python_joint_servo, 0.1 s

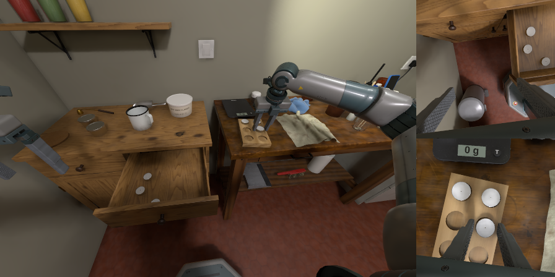R joints 93 54 -84 106 -96 91 -123, 636 -325 186, 21 -2 -98, -10 -100 0, 48. L joints 109 78 -84 123 107 -108 48, 422 438 266, 0 0 -100, 0 -100 0, 128. Torso joints 610. Base. Head -7 41. Camera 137 -10 590, 74 -9 -66, -12 -99 0
right.servo_j([1.629, 0.934, -1.465, 1.844, -1.677, 1.595, -2.142])
right.gripper.move(0.048)
left.servo_j([1.896, 1.363, -1.467, 2.146, 1.867, -1.882, 0.834])
left.gripper.move(0.128)
torso.move(0.610)
base.move(0.000, 0.000, 0.000)
head.move(-0.123, 0.722)

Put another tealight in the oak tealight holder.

right.servo_j([1.627, 0.932, -1.466, 1.844, -1.679, 1.593, -2.141])
left.servo_j([1.896, 1.362, -1.467, 2.145, 1.867, -1.883, 0.834])
